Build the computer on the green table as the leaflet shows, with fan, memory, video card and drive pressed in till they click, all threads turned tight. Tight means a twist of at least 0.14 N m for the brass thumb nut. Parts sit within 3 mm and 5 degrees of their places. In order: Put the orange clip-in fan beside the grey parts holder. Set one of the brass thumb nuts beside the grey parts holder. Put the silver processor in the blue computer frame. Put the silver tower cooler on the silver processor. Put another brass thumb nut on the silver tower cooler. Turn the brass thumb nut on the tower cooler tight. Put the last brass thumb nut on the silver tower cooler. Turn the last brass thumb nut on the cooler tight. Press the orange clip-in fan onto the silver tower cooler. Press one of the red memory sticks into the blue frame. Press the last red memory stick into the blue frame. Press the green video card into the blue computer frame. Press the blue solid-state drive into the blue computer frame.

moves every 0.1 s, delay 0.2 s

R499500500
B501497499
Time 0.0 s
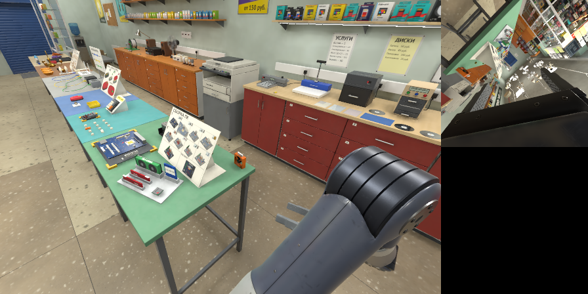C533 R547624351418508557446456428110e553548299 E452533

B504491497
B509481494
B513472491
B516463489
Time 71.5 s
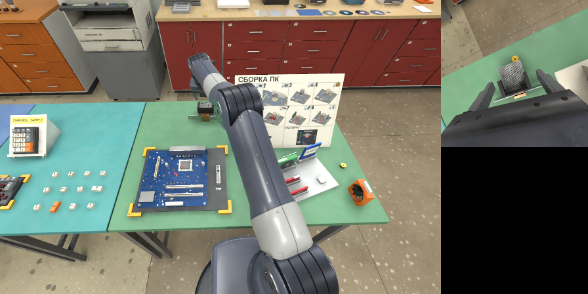C552 R484650437504594535600498492093e511576339 E500552

R499499493497498501500
hold
hold
hold
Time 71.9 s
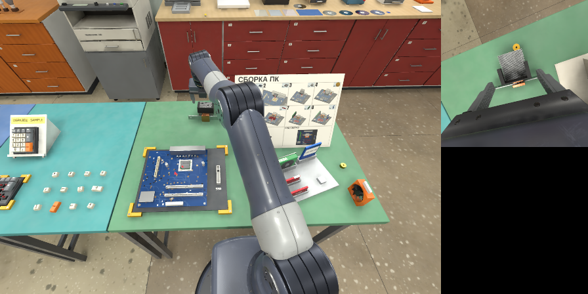C552 R483649432500596526600500498093e512575339 E500552

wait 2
R501507501
R501516503
R501519504
R501517504
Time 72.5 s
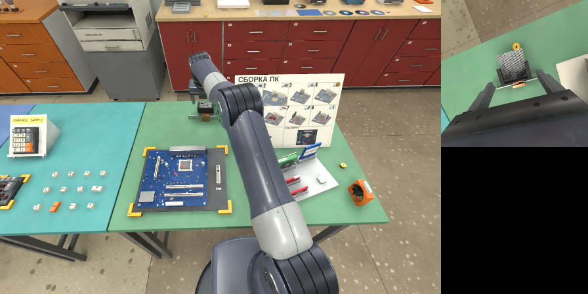C552 R483652433501597526600500498093e512576339 E500552

R501516505
R501516504
R501515503
R501512503
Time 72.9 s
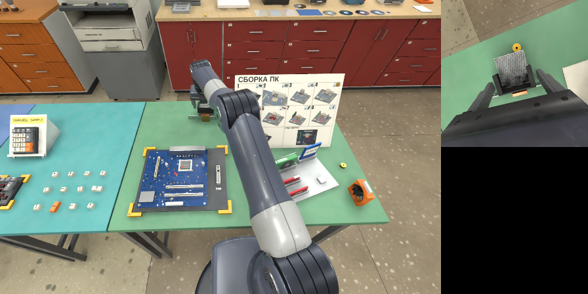C552 R483660435501597526600500498093e511582342 E500552

R501507501
hold
hold
R501499499500500500460
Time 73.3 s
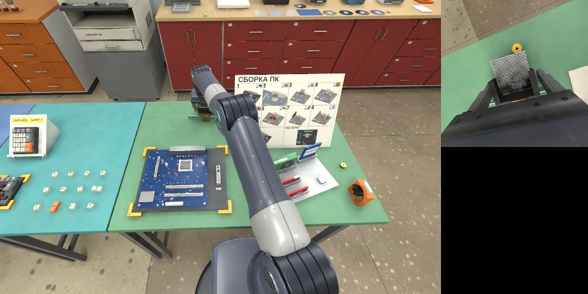C552 R483665436501597526600500498093e511587343 E500552

R501499500500500500460
R501499500500500500460
R501499499500500500460
R501499499500500500490
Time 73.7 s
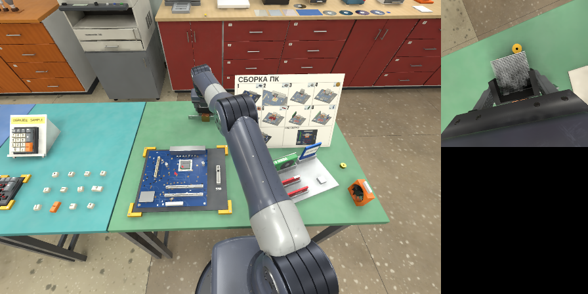C552 R483665436501597526600500498077e511587344 E500552

R501499499500500500490
R501499499500500500490
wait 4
R501490498
R500482497500498500500
R498482494499493499500
R496489489498488498500
R494494486497485498500
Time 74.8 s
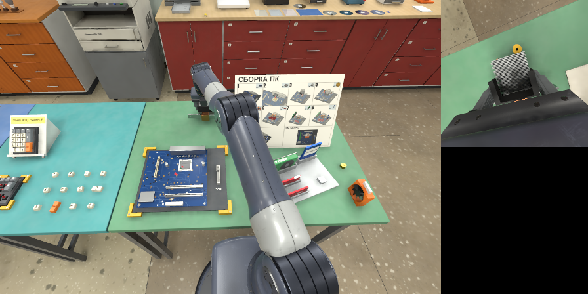C552 R483662436500597526600500499077e511585343 E500552

R494496484497484498500
R494498484497483498500
R493497485497482498500
R494497485497482499500
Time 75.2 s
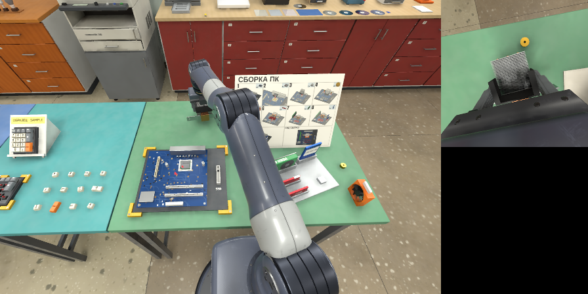C552 R480659430499598521598497520077e510581341 E500552

R495498485498483499500
R495497486498483499500
R495498487498482499500
R496498488498482499500
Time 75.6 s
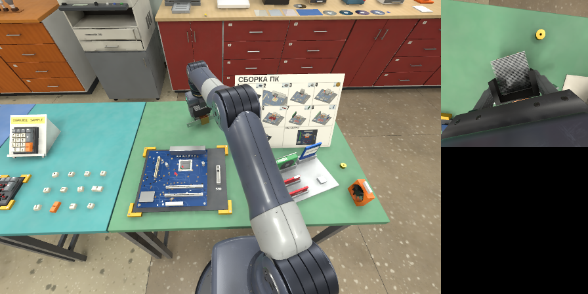C552 R477659424496599517589496546077e510576339 E500552

R496497488498482500500
R497498489497482500500
R498498491498482500500
R498498493498483500500
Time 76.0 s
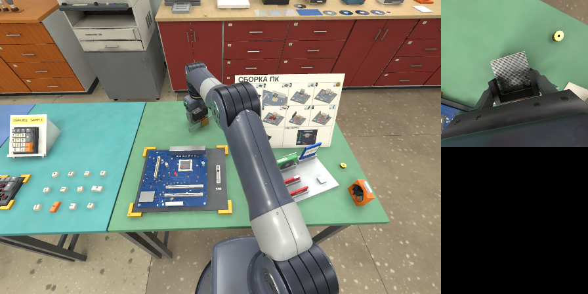C552 R475659419493599512573497569077e510574337 E500552

R499498493498483500500
R499498493499482501500
R500498494499482502500
R501497495499482501500
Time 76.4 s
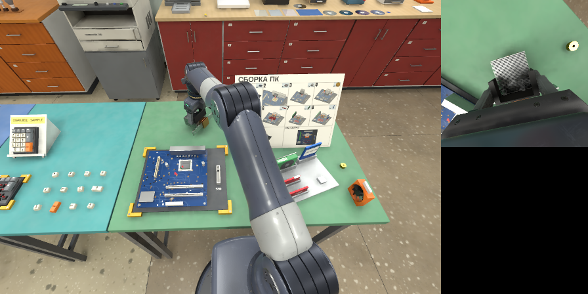C552 R474659416491599506551499586077e510574337 E500552

R501498495499483501500
R500498495499483502500
R500498496499482502500
R501498496499482502500
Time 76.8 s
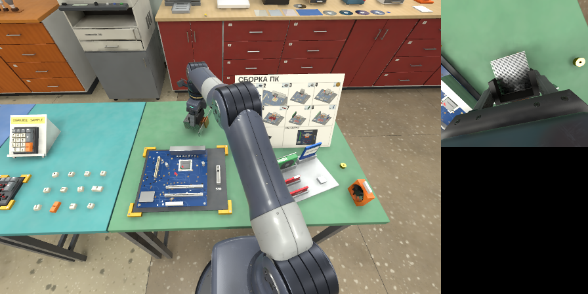C552 R473659414488599501526502597077e510574338 E500552

R501498495499482502500
R501498495499483503500
R500498495500483503500
R501498495500482503500
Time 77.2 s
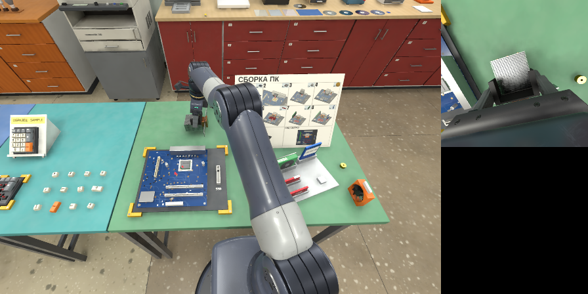C552 R473659412485599495495504600077e511576339 E500552

R500497495500482503500
R500498496500483504500
R500498495500483504500
R501498495500483504500
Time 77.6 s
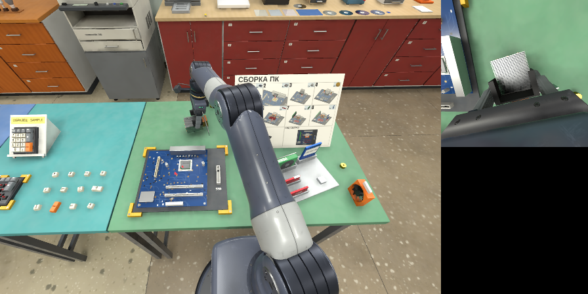C552 R473659410483598491471504596077e511576339 E500552

R501498496500484504500
R501500496500486503500
R501502497500490502500
R500503498500495502500
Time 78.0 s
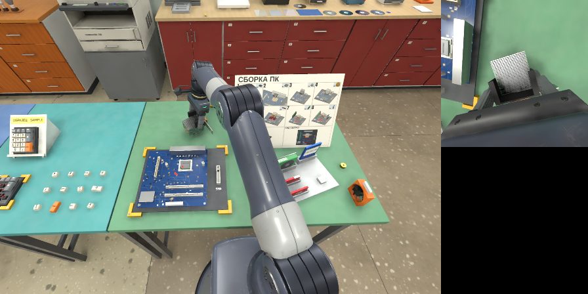C552 R473659409480597486447501585077e512578340 E500552

R501504499
R501503499500500500500
hold
hold
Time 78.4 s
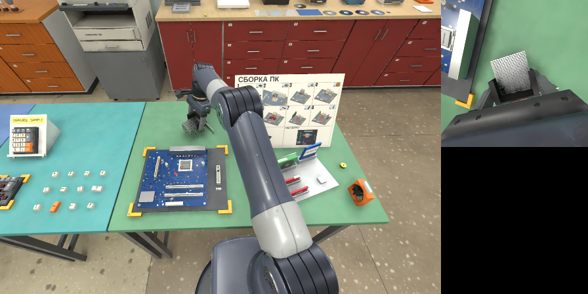C552 R472661408479597484439500579077e512579341 E500552

R501498499
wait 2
R501503499
R501507499
R501507499
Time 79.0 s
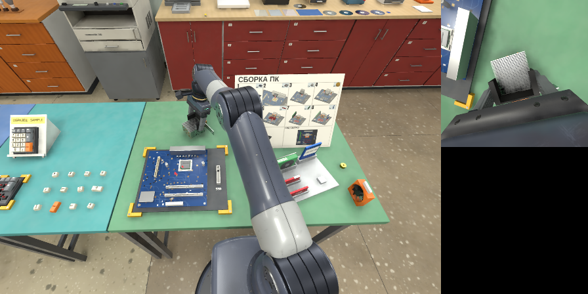C552 R472662408480597484439500579077e512580341 E500552

R501504499
hold
R501500499
hold
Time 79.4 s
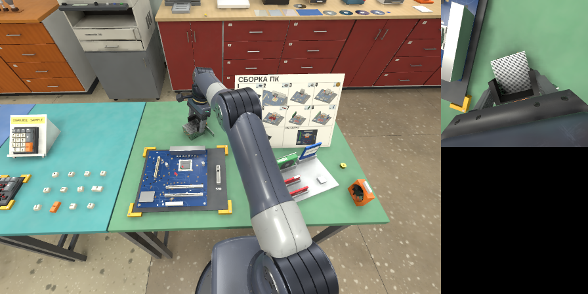C552 R472665408480597485439500579077e512581342 E500552

hold
R501499499
R501499499500500500513
hold
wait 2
